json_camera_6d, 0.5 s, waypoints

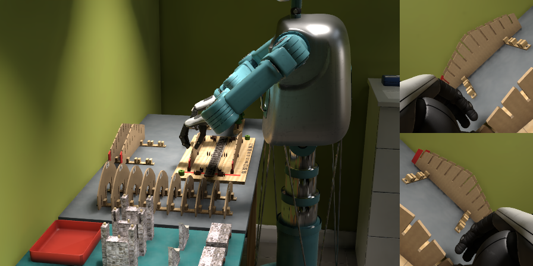R 5 -24 2431, -13 94 33, -98 -17 11, 14, tips 15 32 124, 24 62 126, 7 62 126. L -28 44 2242, -13 93 34, 98 17 -11, 15, tips 15 -32 125, 24 -61 125, 7 -62 126. Base. Camera 817, 0 -95 -31
{"right": {"position": [0.005, -0.024, 2.431], "rotation": [-0.157, 0.309, -0.938, -0.979, -0.170, 0.108], "gripper": 0.014, "thumb": [0.015, 0.032, 0.124], "index": [0.024, 0.062, 0.126], "middle": [0.007, 0.062, 0.126]}, "left": {"position": [-0.028, 0.044, 2.242], "rotation": [0.156, -0.315, 0.936, 0.980, 0.169, -0.107], "gripper": 0.015, "thumb": [0.015, -0.032, 0.125], "index": [0.024, -0.061, 0.125], "middle": [0.007, -0.062, 0.126]}, "base": [0.000, 0.000, 0.000]}

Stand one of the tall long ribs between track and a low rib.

{"right": {"position": [-0.078, -0.061, 2.434], "rotation": [-0.158, 0.313, -0.936, -0.982, -0.154, 0.114], "gripper": 0.015, "thumb": [0.015, 0.032, 0.124], "index": [0.024, 0.062, 0.126], "middle": [0.007, 0.062, 0.126]}, "left": {"position": [-0.112, 0.008, 2.244], "rotation": [0.165, -0.312, 0.936, 0.981, 0.151, -0.122], "gripper": 0.015, "thumb": [0.015, -0.031, 0.125], "index": [0.024, -0.061, 0.125], "middle": [0.007, -0.062, 0.126]}, "base": [0.000, 0.000, 0.000]}
